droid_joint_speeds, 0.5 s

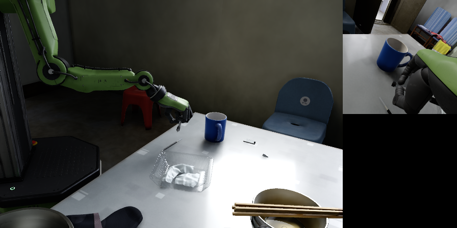R joints 7 13 81 -43 25, 564 -275 519, 20 4 -98, 93 -34 17, 0, tips 18 35 106, 19 54 108, 6 44 66, -10 41 59. Torso joints 508. Camera 298 -1217 973, 22 90 -39, 97 -22 3

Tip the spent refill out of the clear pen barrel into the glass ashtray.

[-0.03, 0.23, -0.33, 0.81, 0.41, 1.00, 0.000, 0.000, 0.000, 0.000, 0.000, 0.000, 0.000, 0.000, 0.000, 0.000, 0.000, 0.000, 0.000]
